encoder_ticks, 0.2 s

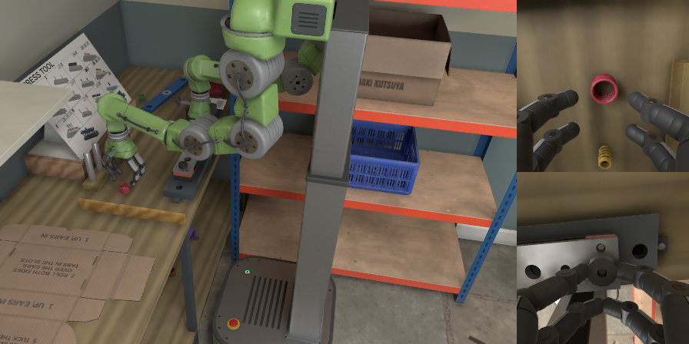R joints -10 -68 86 80 42 -123 146, 318 -157 85, 0 0 -100, -6 -100 0, 22, tips 18 -19 146, 18 19 147, -18 5 142, -18 -5 142. L joints -18 -6 60 42 140 119 -28, 507 62 47, -1 0 -100, 100 -10 -1, 47, tips 18 32 147, 18 -32 147, -18 -32 147, -18 32 146. Torso joints 752. Base. Camera -97 1131 985, 13 -78 -62, -98 -19 3
1937,1279,3030,2960,2530,653,3705,22,18,-19,146,18,19,147,-18,5,142,-18,-5,142,1847,1983,2731,2524,3636,3403,1726,47,18,32,147,18,-32,147,-18,-32,147,-18,32,146,752,0,0,2048

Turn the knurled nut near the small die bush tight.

1939,1282,3026,2964,2534,648,3665,9,18,-20,146,18,20,147,-18,6,142,-18,-6,142,1848,1983,2731,2524,3636,3403,1726,47,18,31,147,18,-32,147,-18,-32,147,-18,32,147,752,0,0,2048
